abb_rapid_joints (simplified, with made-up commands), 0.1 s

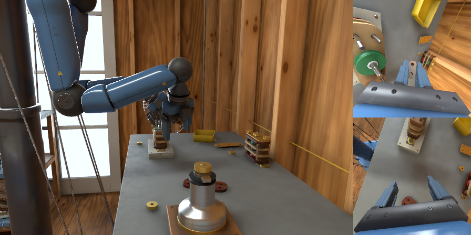R joints 0 0 111 24 -109 68, 428 -128 1006, 1 39 -92, 86 46 20, 78. L joints -18 -21 119 -4 -51 -75, 455 108 1001, 71 -17 -68, 69 0 72, 21. Torso joints 832. Base. Camera 312 -972 1227, 13 97 -20, 99 -14 0
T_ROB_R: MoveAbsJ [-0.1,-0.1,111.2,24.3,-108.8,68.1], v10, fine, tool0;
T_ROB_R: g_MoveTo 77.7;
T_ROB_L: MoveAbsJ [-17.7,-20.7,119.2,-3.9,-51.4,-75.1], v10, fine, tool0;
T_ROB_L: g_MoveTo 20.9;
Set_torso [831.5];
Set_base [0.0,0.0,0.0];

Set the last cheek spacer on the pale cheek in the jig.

T_ROB_L: MoveAbsJ [-18.1,-22.0,121.0,-5.9,-51.7,-89.1], v80, fine, tool0;
T_ROB_L: g_MoveTo 11.1;
Set_base [-0.1,0.0,0.0];
